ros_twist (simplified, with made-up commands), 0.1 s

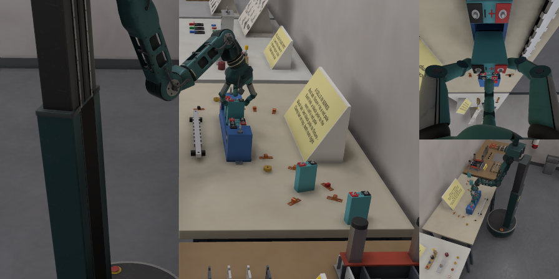R 348 351 155, -8 39 -92, -94 28 20, 49, tips 0 -39 153, 35 20 153, -17 10 148. Base. Camera 495 -1419 856, -12 89 -44, 99 15 3

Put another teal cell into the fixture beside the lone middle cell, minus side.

twist: {linear: {x: -0.002, y: -0.002, z: -0.120}, angular: {x: 0.00, y: 0.00, z: 0.00}}
gripper: {position: 0.035}
thumb: {thumb_x: 0.000, thumb_y: -0.019, thumb_z: 0.010}
index: {index_x: 0.010, index_y: 0.000, index_z: 0.000}
middle: {middle_x: 0.000, middle_y: 0.000, middle_z: 0.000}
cmd_vel: {linear: {x: 0.000, y: 0.000}, angular: {z: 0.00}}
